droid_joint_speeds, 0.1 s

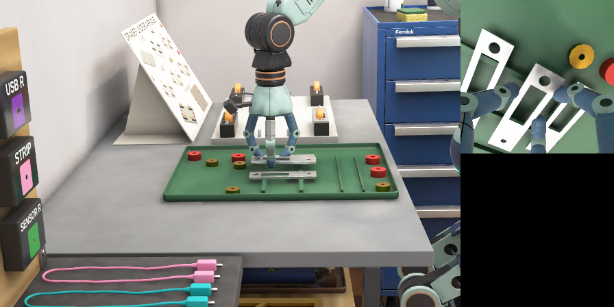R joints -39 38 83 -9 50 128, 428 364 793, 1 0 -100, 11 -99 0, 40, tips 0 -31 147, 22 15 145, -22 15 146. Torso joints 159. Base. Camera 208 1843 1238, 19 -94 -28, -98 -19 -4

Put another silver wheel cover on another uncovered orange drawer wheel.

[0.18, -0.42, 0.41, 0.03, -0.01, 0.11, 0.82, 0.000, 0.000, 0.000, 0.000, 0.000, 0.000, 0.000, 0.000, 0.000, 0.000, 0.000, 0.000, 0.00]
